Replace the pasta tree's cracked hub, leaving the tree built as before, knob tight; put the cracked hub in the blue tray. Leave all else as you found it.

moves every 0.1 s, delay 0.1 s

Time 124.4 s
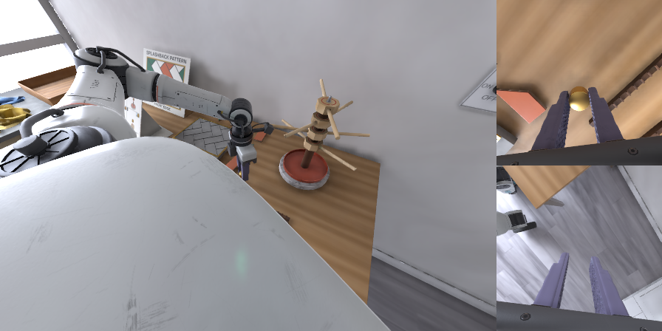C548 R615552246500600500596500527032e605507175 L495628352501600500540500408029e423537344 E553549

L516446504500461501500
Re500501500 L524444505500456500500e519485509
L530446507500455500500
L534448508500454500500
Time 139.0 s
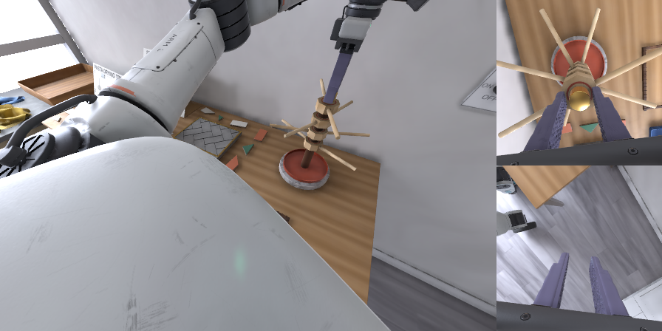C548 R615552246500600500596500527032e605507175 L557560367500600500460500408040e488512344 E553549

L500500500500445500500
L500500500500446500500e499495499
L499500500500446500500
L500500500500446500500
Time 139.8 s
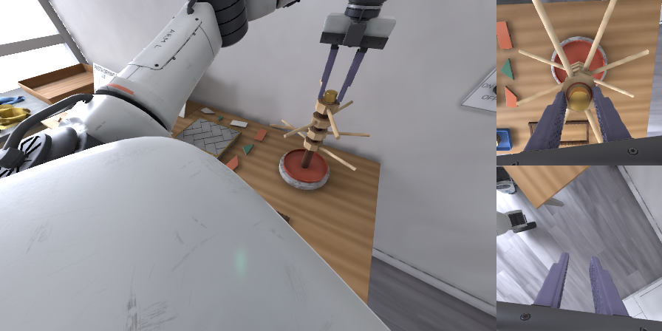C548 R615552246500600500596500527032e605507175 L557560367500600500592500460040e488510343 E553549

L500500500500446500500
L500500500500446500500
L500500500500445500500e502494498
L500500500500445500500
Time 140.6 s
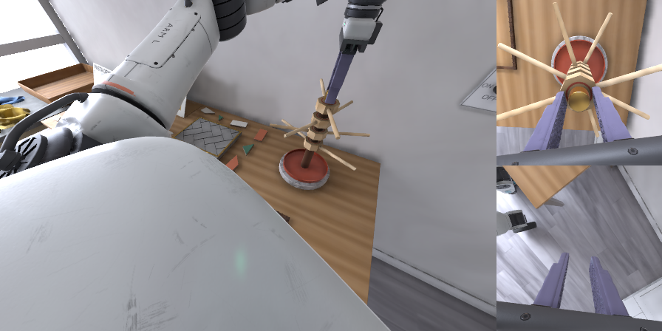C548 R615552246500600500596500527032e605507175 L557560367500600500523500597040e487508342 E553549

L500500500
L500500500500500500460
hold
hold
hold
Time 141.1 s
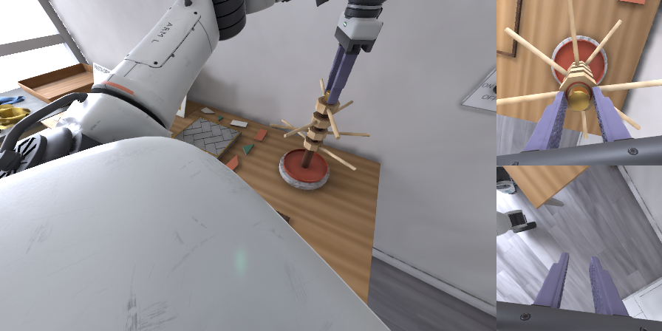C548 R615552246500600500596500527032e605507175 L557560367500600500513500599040e487508342 E553549

hold
hold
hold
hold
L500500500500524501500
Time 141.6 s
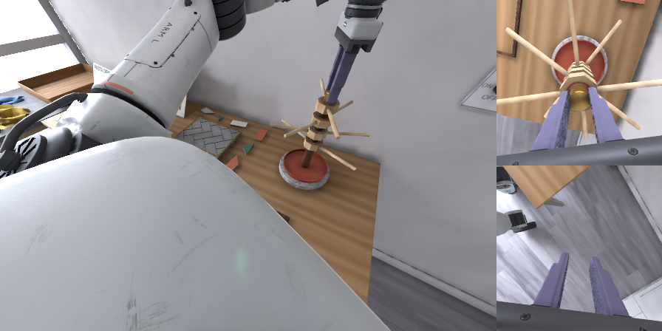C548 R615552246500600500596500527032e605507175 L557560367500600500513500599029e487508342 E553549

L500500501500547501500
L500500501500554500500
L500500501500554500500
L500500501500554500500
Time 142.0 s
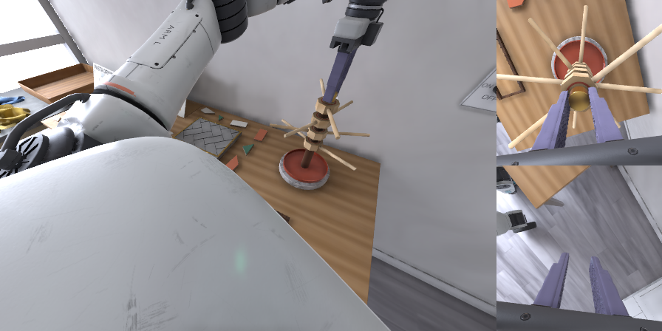C548 R615552246500600500596500527032e605507175 L557560367500600500572500570029e488509343 E553549

L500500501500554500500
L500500501500554500500
L500500501499555500500
L500500501499555500500e500499499
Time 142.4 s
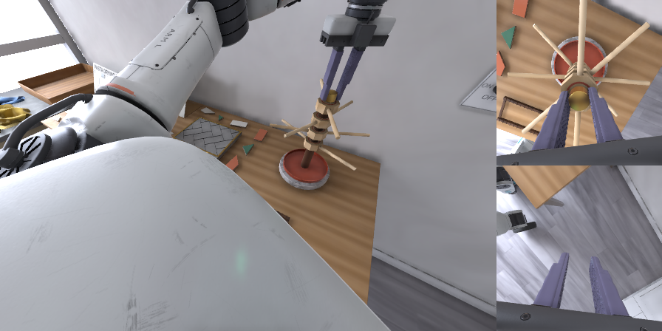C548 R615552246500600500596500527032e605507175 L557560367500600500600500494029e488510343 E553549

L500500501500554500500
L500500501500554499500
L501500501500555499500
L501500501500555500500
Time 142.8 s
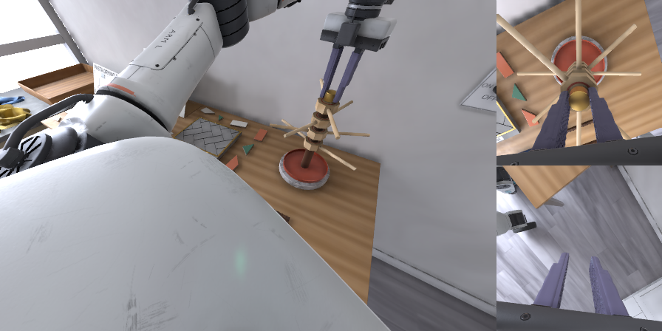C548 R615552246500600500596500527032e605507175 L557560367500600500562500422029e488511343 E553549

L501500501500554499500
L500500501500554499500
L500500501500555500500
L500500501500555500500
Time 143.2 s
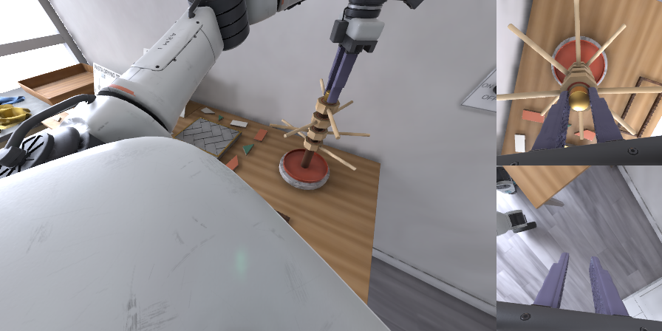C548 R615552246500600500596500527032e605507175 L557560367500600500484500401029e488512344 E553549

L500500500500554500500
L500500500500554500500
L500500500499554500500
L500500500499555500500
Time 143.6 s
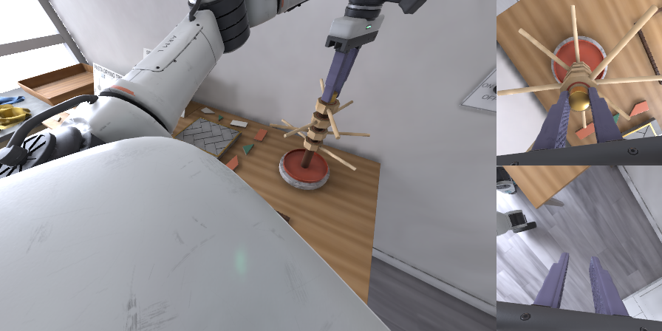C548 R615552246500600500596500527032e605507175 L557560367500600500416500446029e488513344 E553549

L500500500500555500500
L500500500500554500500
L500500500500554500500e501499500
L500500500500555500500
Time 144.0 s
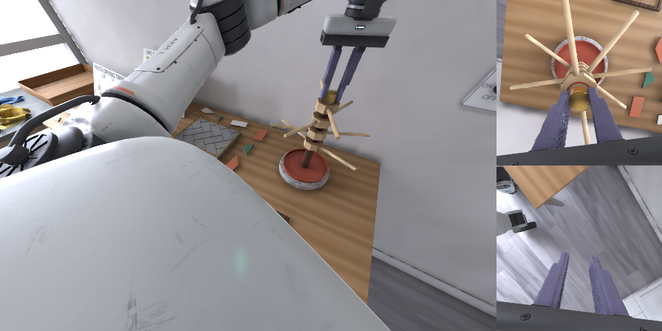C548 R615552246500600500596500527032e605507175 L557560367500600500403500525029e488514344 E553549

L500500500500551500511
L500500500500531500500
L500500500500511500500
hold
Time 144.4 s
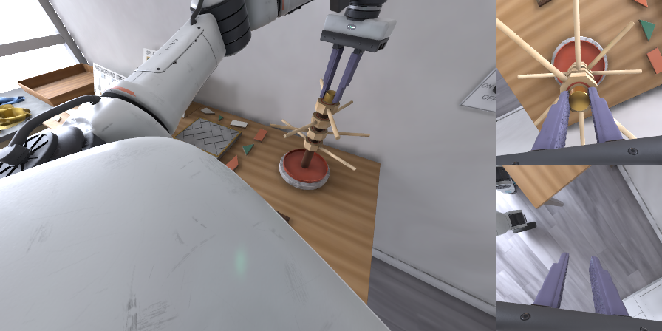C548 R615552246500600500596500527032e605507175 L557560367500600500434500575030e488514344 E553549

hold
hold
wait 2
L500500500500477500500
L500500500500453500500
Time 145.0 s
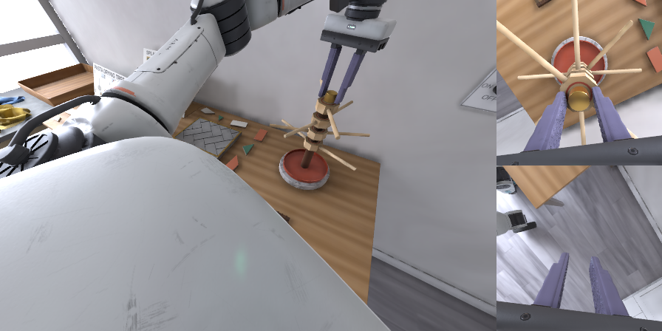C548 R615552246500600500596500527032e605507175 L557560367500600500431500572040e489514344 E553549

L500500501500446500500
L500500501500446500500
L500500500500445500500e499495499
L500500499500445500500
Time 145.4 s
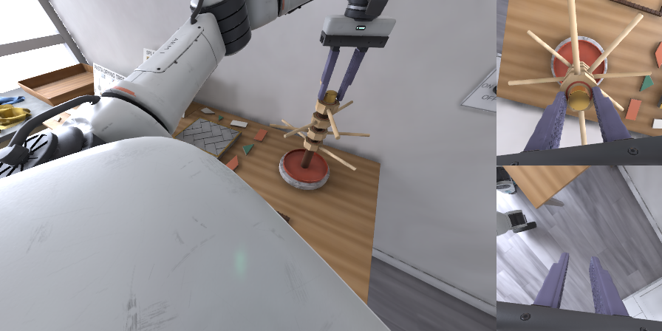C548 R615552246500600500596500527032e605507175 L557560367500600500400500499040e489514344 E553549

L500499500500446500500
L500500501500446500500
L500500500500446500500
L501500500500445500500
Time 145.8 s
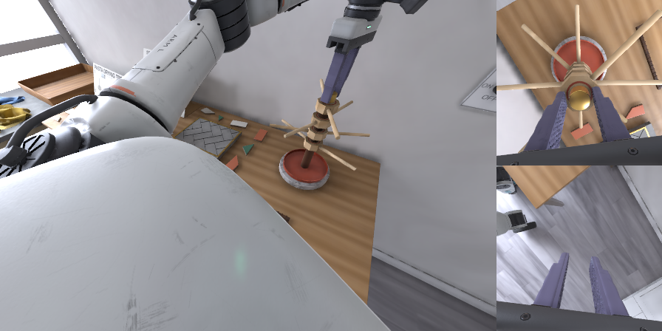C548 R615552246500600500596500527032e605507175 L557560367500600500434500425040e488513344 E553549

L500500500500445500500
L500500500500446500500
L500500500500446500500
L500500500500446500500
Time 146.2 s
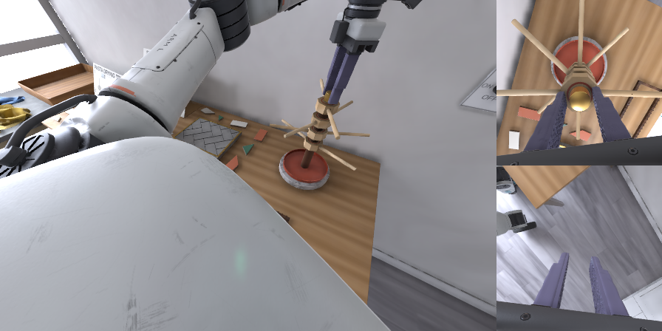C548 R615552246500600500596500527032e605507175 L557560367500600500511500401040e488512344 E553549

L500500500501446500500
L500500500501445500500e498494499
L500500500500445500500
L500500499500446500500
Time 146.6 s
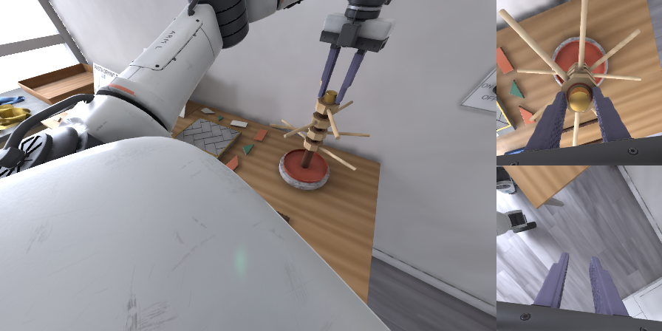C548 R615552246500600500596500527032e605507175 L557560367500600500581500442040e488511343 E553549

L500500500500446500500
L500500500500446500500
L500500500500445500500
L500500500500445500500
